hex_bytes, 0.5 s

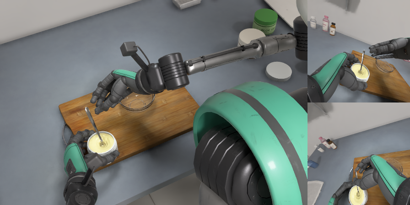R -155 685 609, -72 60 -35, -26 23 94, 22, tips 15 28 124, 21 66 125, 4 65 125, -13 66 122, -27 68 109. L -152 757 545, 48 50 72, 79 12 -60, 65, tips 15 -6 125, 21 -85 125, 4 -86 126, -12 -83 122, -27 -82 109. Camera 1570, -3 75 67, 100 3 0

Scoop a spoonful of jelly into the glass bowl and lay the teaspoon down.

7DC84284A776A14BE5C45800800800800800800800800800800800800800800800800800800800800800798800800800800800800800800800800800800800800800
